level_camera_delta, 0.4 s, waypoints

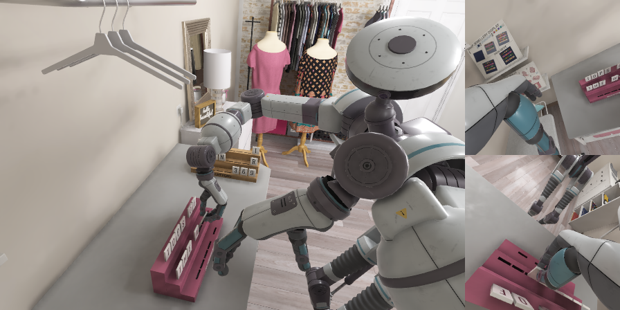R -71 742 804, -40 91 -7, 89 37 -28, 1, tips 21 47 153, 29 68 154, 5 69 154. L 75 399 317, 1 100 0, 100 -1 -2, 119, tips 21 14 152, 30 -130 154, 6 -130 154. Base. Camera 894, 2 50 87, 100 -5 0

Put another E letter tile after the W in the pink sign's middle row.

R500508501500500500499t501512496i500491497m500497499 L500500501t500500500 B500500500
